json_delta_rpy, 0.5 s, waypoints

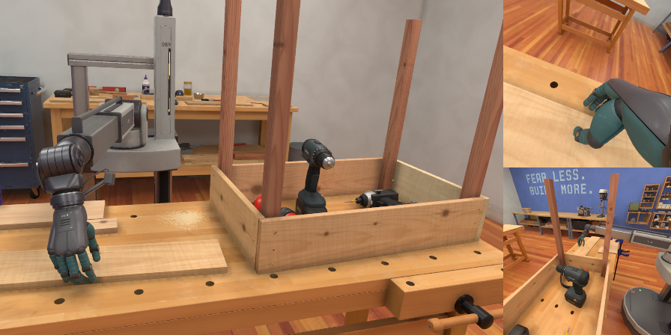R 914 -72 37, -19 29 -94, 96 -16 -25, 45, tips 15 18 122, 21 78 123, 4 78 123, -12 78 120, -28 80 107. Camera 1711 -1 508, -91 30 -30, 30 95 7

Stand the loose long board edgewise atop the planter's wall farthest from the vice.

{"arm": {"position": {"x": -26.3, "y": -4.4, "z": -11.1}, "rotation": {"roll": -6.3, "pitch": 6.0, "yaw": 9.2}, "grip": 0.49, "thumb": {"thumb_x": 0.0, "thumb_y": -0.1, "thumb_z": 0.0}, "index": {"index_x": 0.0, "index_y": 0.1, "index_z": 0.0}, "middle": {"middle_x": 0.0, "middle_y": -0.4, "middle_z": 0.2}, "ring": {"ring_x": 0.0, "ring_y": -0.2, "ring_z": 0.0}, "little": {"little_x": 0.1, "little_y": 0.2, "little_z": 0.1}}}
